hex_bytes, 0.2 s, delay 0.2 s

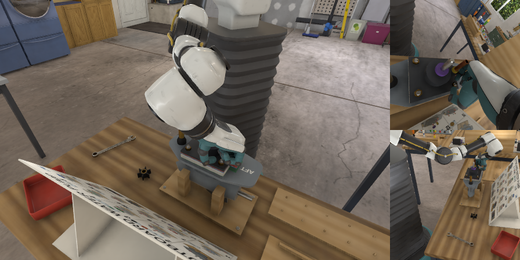R 62 364 353, 0 100 0, 95 0 32, 9, tips 17 30 106, 18 64 108, 6 43 74, -10 40 66, -21 39 60. Base. Camera 562, 1 61 79, 100 -1 0

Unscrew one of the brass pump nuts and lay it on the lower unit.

800800800800800800E92800800800800800800800800800800800800800800800800800800
